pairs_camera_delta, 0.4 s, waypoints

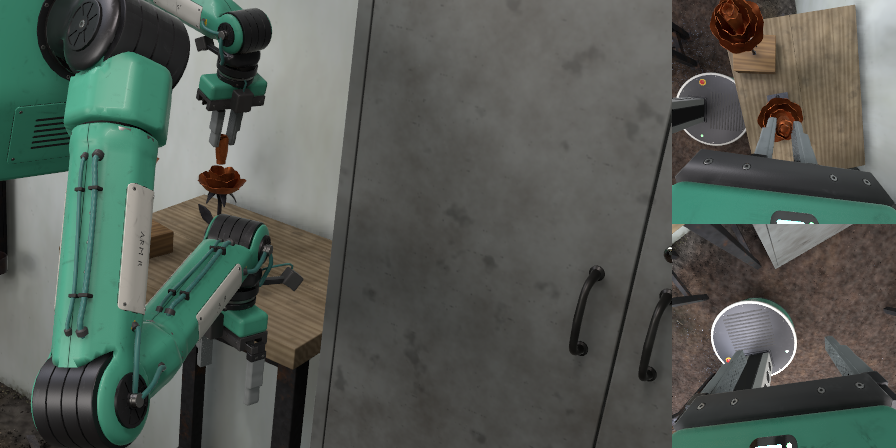R -156 218 1459, -10 92 37, 63 35 -69, 110. L -201 -153 1804, -23 81 54, 80 -16 57, 22. Camera 819, 10 -92 -38

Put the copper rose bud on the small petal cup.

R: position x=+0 y=+0 z=+0 rotation rx=+0.0 ry=+0.1 rz=+0.1 | L: position x=+2 y=+3 z=-3 rotation rx=-0.1 ry=+0.0 rz=+0.0 grip=-22
